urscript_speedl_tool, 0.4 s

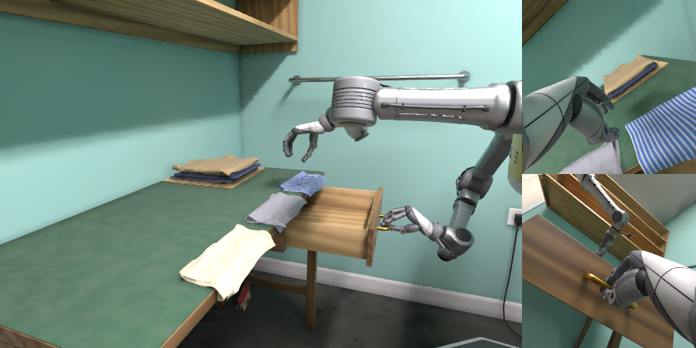R 426 471 1119, -87 34 35, -32 -94 13, 0, tips 18 45 133, 25 54 135, 4 49 132, -12 51 130. L 125 238 1198, -28 95 13, 87 31 -38, 38, tips 14 -24 134, 25 -78 135, 6 -78 135, -11 -79 131. Base. Camera 1171, 0 25 97, 100 1 0

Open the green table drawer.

speedl(in_tool([-0.001, -0.009, -0.025, 0.00, 0.00, 0.00]), a=5) # right
rq_move(254) # right
set_thumb([-0.003, 0.000, -0.002]) # right
set_index([0.000, 0.000, 0.000]) # right
set_middle([0.000, 0.000, 0.000]) # right
set_ring([0.000, 0.000, 0.000]) # right
speedl(in_tool([0.000, 0.000, 0.000, 0.00, 0.00, 0.00]), a=5) # left
rq_move(161) # left
set_thumb([0.000, 0.000, 0.000]) # left
set_index([0.000, 0.000, 0.000]) # left
set_middle([0.000, 0.000, 0.000]) # left
set_ring([0.000, 0.000, 0.000]) # left
set_base([0.000, 0.000, 0.000])
